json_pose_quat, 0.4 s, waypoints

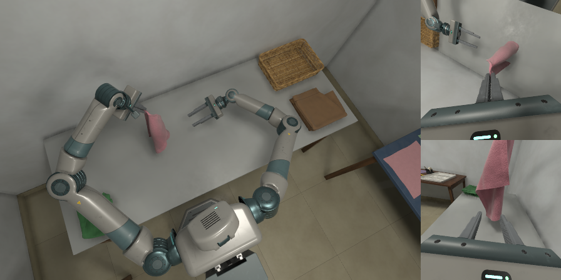R 639 -144 275, 0 94 -35, 100 0 0, 54. L 661 77 544, 18 -28 -94, -50 80 -34, 3. Base. Camera 105 32 1519, 29 -16 -94, -42 -91 3
{"right": {"position": [0.639, -0.144, 0.275], "rotation": [0.402, -0.580, -0.583, -0.403], "gripper": 0.054}, "left": {"position": [0.661, 0.077, 0.544], "rotation": [0.050, -0.274, 0.946, -0.164], "gripper": 0.003}, "base": [0.000, 0.000, 0.000]}

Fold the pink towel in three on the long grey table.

{"right": {"position": [0.628, -0.110, 0.272], "rotation": [0.406, -0.576, -0.580, -0.409]}, "left": {"position": [0.651, 0.091, 0.510], "rotation": [0.024, -0.127, 0.977, -0.169], "gripper": 0.000}}
